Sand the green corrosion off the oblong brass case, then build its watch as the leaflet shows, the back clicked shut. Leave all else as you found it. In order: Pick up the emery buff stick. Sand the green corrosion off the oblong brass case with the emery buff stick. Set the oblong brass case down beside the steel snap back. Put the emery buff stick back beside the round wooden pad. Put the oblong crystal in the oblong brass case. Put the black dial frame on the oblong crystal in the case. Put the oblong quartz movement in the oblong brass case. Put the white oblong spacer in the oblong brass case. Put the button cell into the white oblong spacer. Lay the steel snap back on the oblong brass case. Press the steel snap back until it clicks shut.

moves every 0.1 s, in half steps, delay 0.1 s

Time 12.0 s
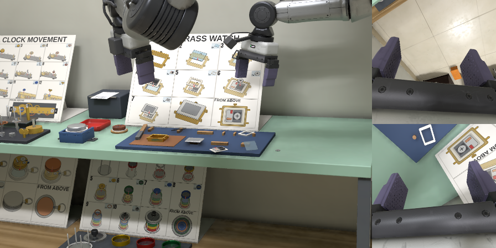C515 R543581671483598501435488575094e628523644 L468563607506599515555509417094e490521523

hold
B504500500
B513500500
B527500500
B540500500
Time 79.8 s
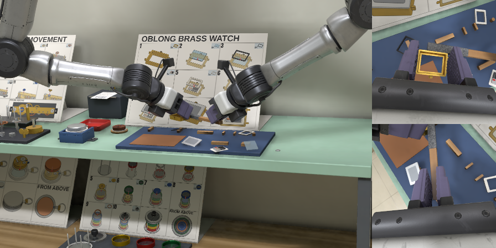C515 R508600656445557561574499568011e599528609 L493600669561559553566500425045e386550643

R486498514
R534500460
R562502424
R556500432e536474434
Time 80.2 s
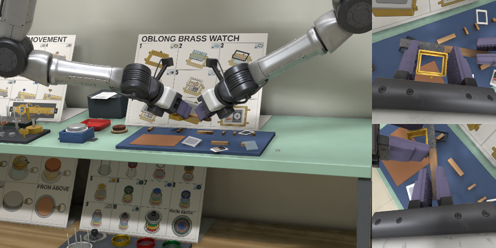C515 R510600655445557560573499568011e601527604 L493600669561559553566500425045e386550643

R511500486
R463500540
R436500572
R441500565
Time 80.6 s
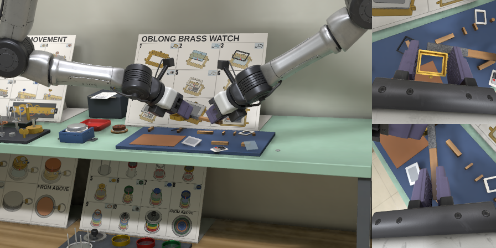C515 R510600654445557561574499568011e599528608 L493600669561559553566500425045e386550643

R486498514
R535498459
R562502424e543476429
R556500432
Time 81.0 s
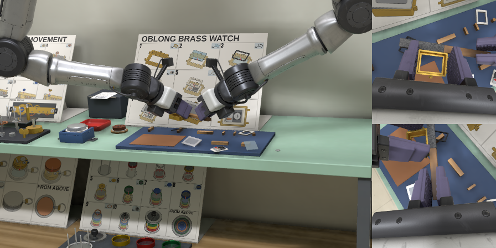C515 R510599655445557561574499568011e601527604 L493600669561559553566500424045e386550643

R511500486
R463500540
R436500572
R441498565
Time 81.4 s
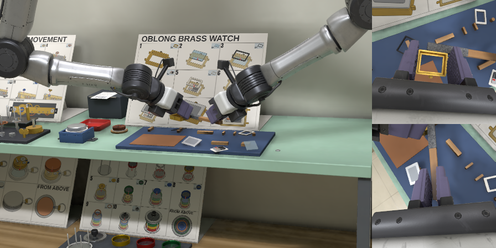C515 R510600654445557561574499568011e599528608 L493600669561559553566500425045e386550643

R486500514
R534500460
R564502426e541474428
R557500431
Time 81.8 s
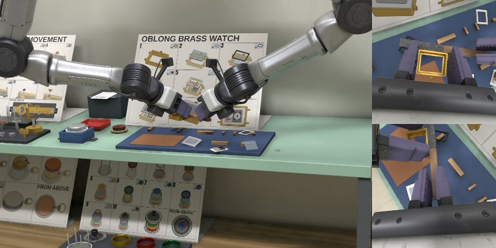C515 R509600655445557561573499568011e601527605 L493600669561559553566500425045e387550643

R512500484
R467500538
R471498566495498496500
R502500568491498493500
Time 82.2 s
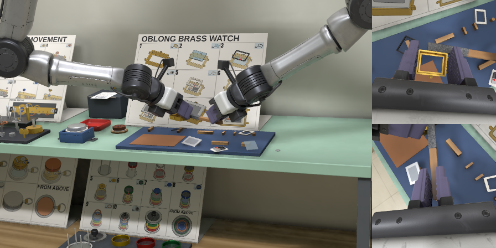C515 R510600656445558560573499568011e600526608 L493600670561559553566500425045e387550643

R521500577486498486500 L502500497504500495500
R513500587481498482500 L500500497507500491500
R502498578482498484500e479448626 L494498498513500487500
R501500557484500488500e477452604 L496498499514500486500
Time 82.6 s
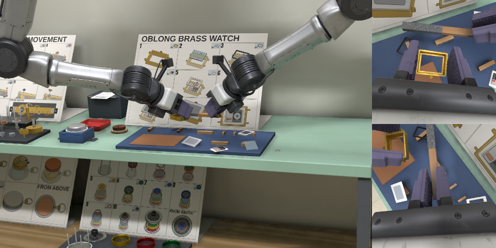C515 R513600670450569553572500569011e598518630 L493600669563554556566500425045e386551639

R505500527491500493500e483468560 L499498494511500486500
R503500510 L500498497509500489500
hold
hold
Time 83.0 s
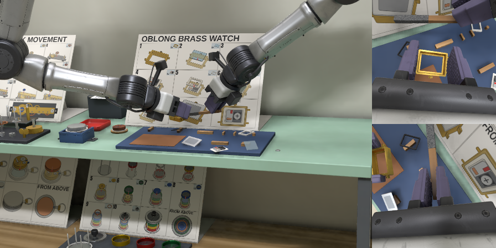C515 R513600676453574549572500569011e596514638 L493599669568544559566500425045e385551635

L500500500
hold
R501500496502500501500
R499500482505500504500 L500500500496500505500
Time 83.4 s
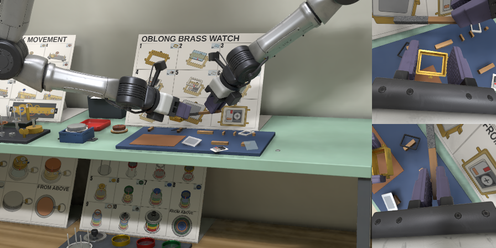C515 R513600675453573549572500569011e596514637 L493599669568544559566500425045e385551635

R497500462509502507500 L502502501493500509500
R494500439516502512500 L502502501487500513500
R494500424518502516500 L502502501486500514500
R494500427518502516500 L502500501489500514500
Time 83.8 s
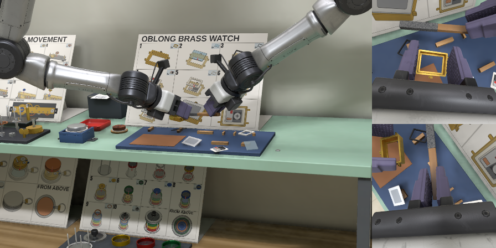C515 R512600664448565556573500568011e600522620 L493600669564554556566500425045e386550639

R495500442514500511500e507530417 L502500501491502511500
R490500461509500507500e499518456
R488498473e497510478 L500500503499500502500
R514500460
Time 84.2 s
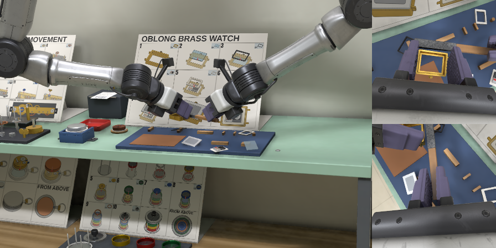C515 R510599655445557561573499568011e600526608 L493600669561559553565500424045e386550642

R535502449
R512502484
R465500538
R433498572
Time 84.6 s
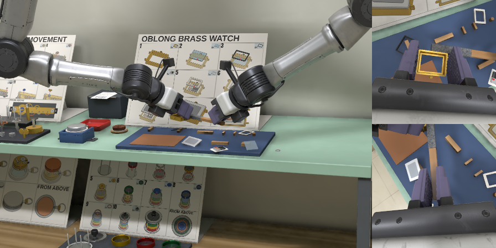C515 R512600652445557561574499567011e601526605 L494600669561559553566500424045e386550642

R439498564
R487500513
R535500459e524486466
R563502427
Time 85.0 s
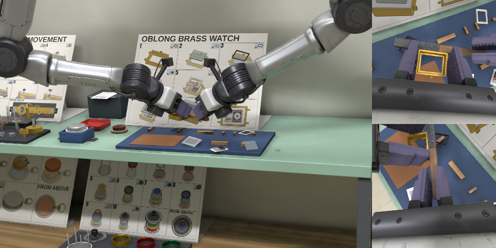C515 R508600657445557561574499568011e599528610 L493600669561559553566500424045e386550642

R558500433
R511500486
R463500540
R435498573
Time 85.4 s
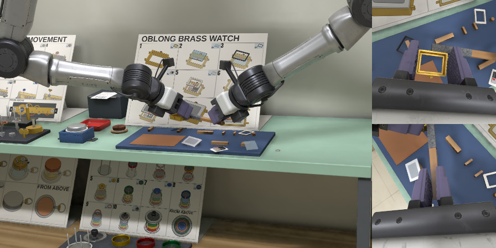C515 R510600655445557561573499568011e601526606 L493600669561559553566500425045e386550642

R442498564
R486500512e490502523
R535500459e524486466
R563502427e544476428
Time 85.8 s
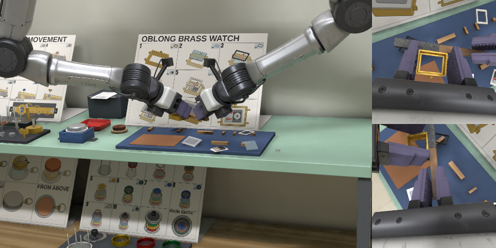C515 R508600657445557561574499568011e599527610 L493600669561559553565500424045e386550642

R559500432
R512500484
R463500540
R435500573
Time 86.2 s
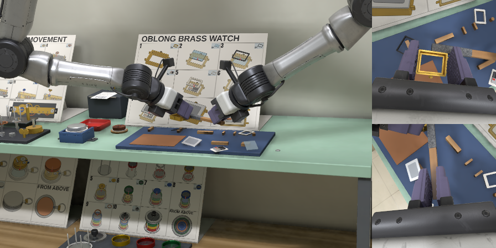C515 R512600652445557561574499568011e601526605 L494600669561559553566500424045e386551642

R441498565
R486500512
R535500459e524486466
R563502427
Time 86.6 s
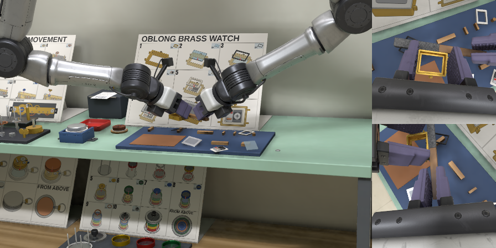C515 R508600657445557561574499568011e599528610 L493600669561559553565500424045e386551642

R558500433
R511500486
R462500539
R435498573
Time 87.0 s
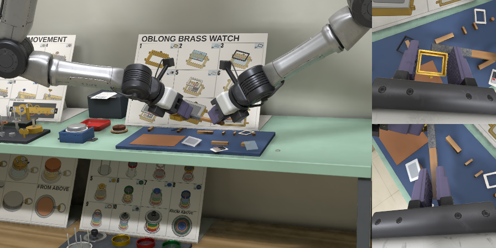C515 R510600655445557561573499568011e601526605 L493600669561559553566500425045e386551642

R441498565
R487500513
R535500459e526484464
R564502426
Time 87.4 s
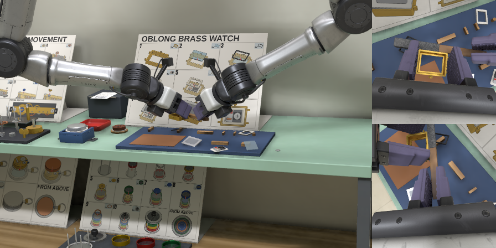C515 R508600657445557561573499568011e599527610 L493600669561559553565500424045e386551642

R558500433
R511500486
R462500542
R435500573
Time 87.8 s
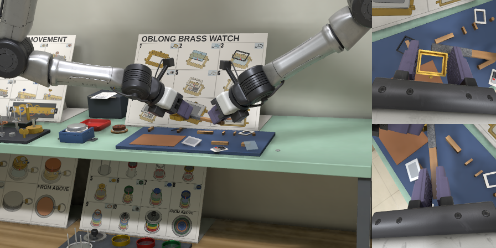C515 R512600652445557561574499567011e601526605 L494600669561559553566500424045e386550642

R441498565
R487500513
R535500459e524486466
R563502427
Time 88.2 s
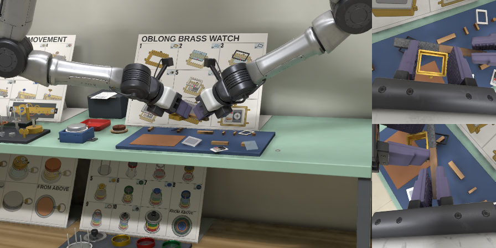C515 R508600657445557561574499568011e599528610 L493600669561559553566500424045e386551642

R558500433
R511500486
R467500538
R470498568497498498500
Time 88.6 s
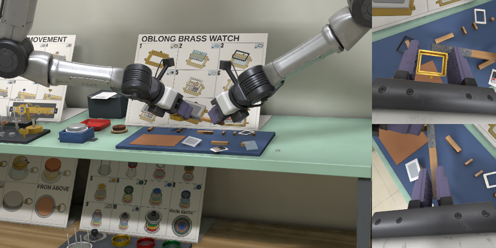C515 R512600652445557561573499568011e601526605 L493600669561559553566500424045e386551642

R502498568491498493500
R522500576486498486500e497458604 L502500497504500495500
R513500587481498482500 L501500498507500491500
R502500578481498482500 L494500501511500486500
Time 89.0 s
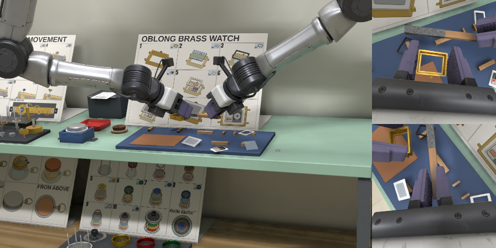C515 R513600668449567554573500569011e599520625 L494600669563555555566500425045e386551640

R502500555486498486500 L496498499512500484500
R503500525e486474553 L498498493511500486500
R503500510497500498500e493488522 L499498494510500490500
Re499498504
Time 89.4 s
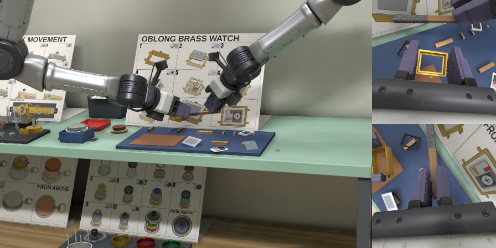C515 R513600676453573549572500569011e596514638 L493599669568544559566500425045e385551635

L500500500
hold
hold
R499500482505500504500 L500500503496500505500
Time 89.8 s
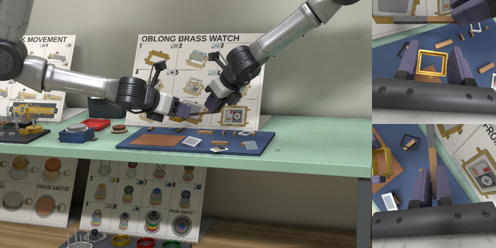C515 R513600676453574549572500569011e596514638 L493599669568544559566500425045e385551634

R497500462511500509500 L500500503493500509500
R493500438514500514500 L503502500487500513500
R491500427518500516500 L503502500486500514500
R492500433518500516500e512540397 L503502502487500513500
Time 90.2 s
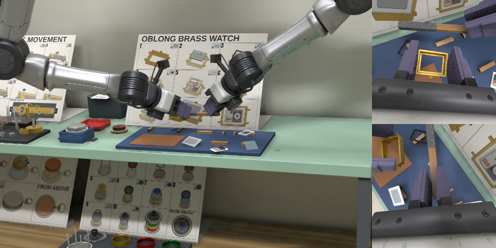C515 R512600665447565555572500570011e600522621 L493600669564553556566500425045e386551639

R494500447514500511500e505528420 L502500501491500511500
R487498464508498506500e499518453
R489500471e498512473
R514500460502500501500e513498461
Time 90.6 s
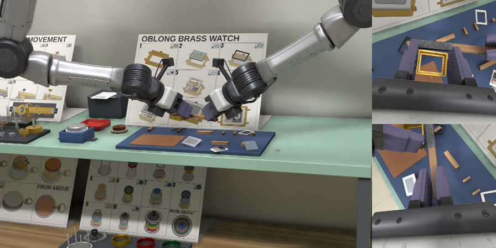C515 R510599656444558559572499570011e600526609 L493600669561559553566500425045e386551641

R535500449e524486447 L502500501500500500500
R511500483e507494488
R465500538e478514544
R432500574e458524579
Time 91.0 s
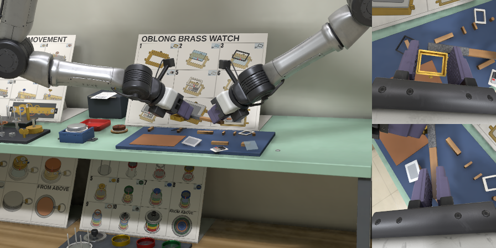C515 R509600656444557560572499569011e601526607 L493600669561559553566500425045e387551641

R438500566e459518575
R487500513e491502518
R536500457e525488459
R564502426
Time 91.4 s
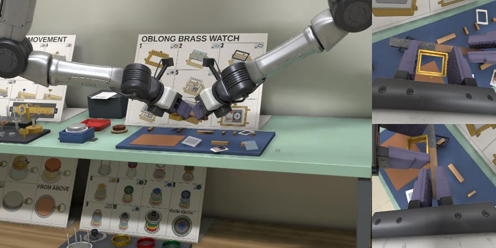C515 R507599658444557560572498569011e598527612 L493600669561559553566500425045e387551641

R558500433
R511500486
R463500540
R433498572
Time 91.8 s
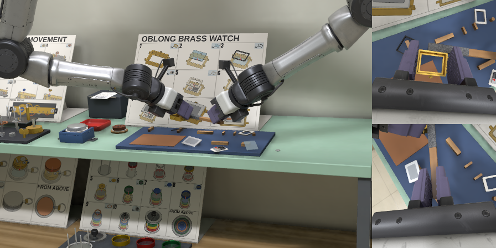C515 R509600656444557560572499569011e601526607 L493600669561559553566500425045e387551641

R441498565
R486500514
R534500460e526486464
R563502427e543476429
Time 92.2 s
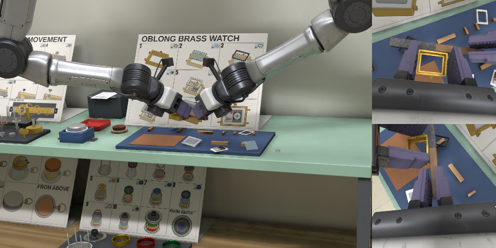C515 R507599658444558560572499569011e598527611 L493600669561559553566500425045e387551641

R558500433e537476430
R512500484e509494482
R463500540e478514544 L498500503
R435500573e460522580
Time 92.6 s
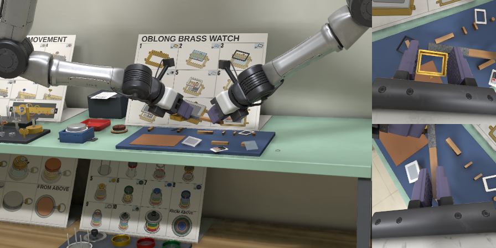C515 R511600653444557560572499569011e601526607 L494600669561559553566500425045e387551641

R441500565e459518575
R486498512e491504518
R535500459e525488459
R563502427e542478424
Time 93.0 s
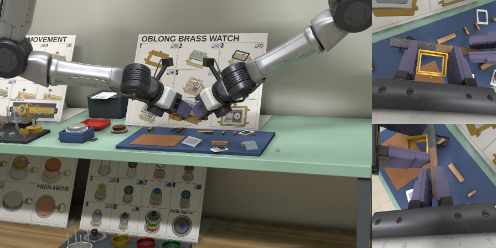C515 R509600656444558559572499569011e599527612 L493600669561559553566500425045e386551641

R558500433e538478426
R511500486e509496482
R463500540e478514544
R435498573e458522579
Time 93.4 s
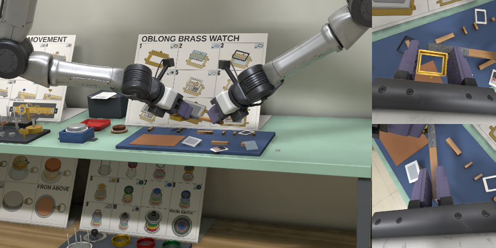C515 R511600654444557560572499569011e601526607 L493600669561559553566500425045e386551641

R441498565e460516573
R487500513e491502518
R535500459e526488457
R564502426e543480422
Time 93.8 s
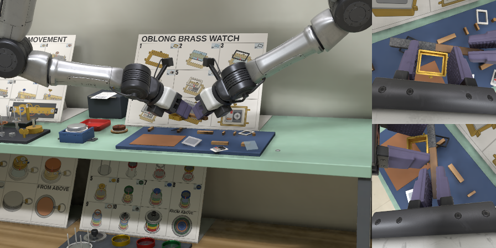C515 R507599658444558560572499569011e598527611 L493600669561559553566500425045e386551641

R558500433e539478429
R511500486
R463500540
R433500572
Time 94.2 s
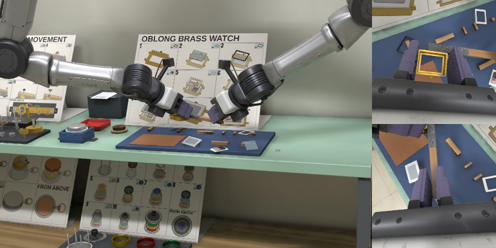C515 R509600656444557560572499569011e601526607 L493600669561559553566500425045e386551641

R441500565
R487498513
R535500459
R564502426e543478427
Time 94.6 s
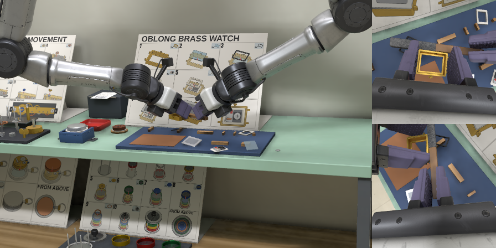C515 R507599658444558559572499569011e598528611 L493600669561559553566500425045e386551641

R558500433e538476433
R511500486e508492486
R469500539e481510544
R469498565497498498500
